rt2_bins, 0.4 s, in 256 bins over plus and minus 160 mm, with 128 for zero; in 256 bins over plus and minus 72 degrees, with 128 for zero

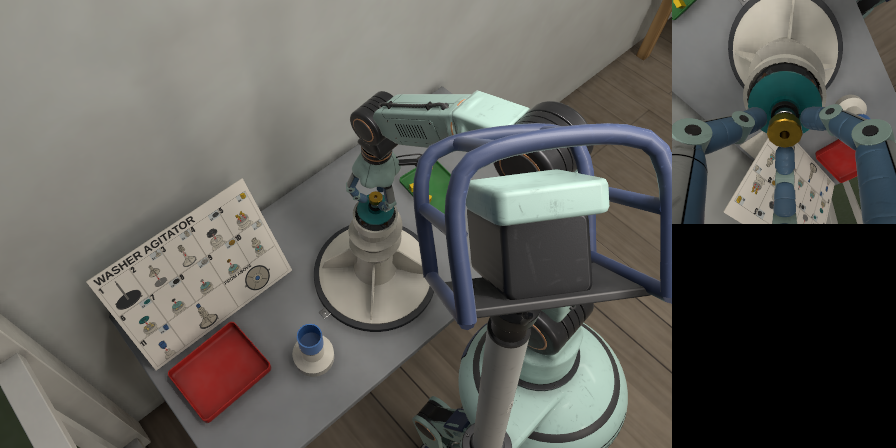R 393 10 355, 1 0 -100, -33 94 0, 34, tips 0 -25 146, 22 12 146, -21 13 146. Base. Camera -125 540 1463, 41 -33 -85, -69 -73 -5

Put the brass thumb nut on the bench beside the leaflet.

0 128 128 128 129 128 39 191 128 128 128 129 129 128 128 128 128 128 128 128
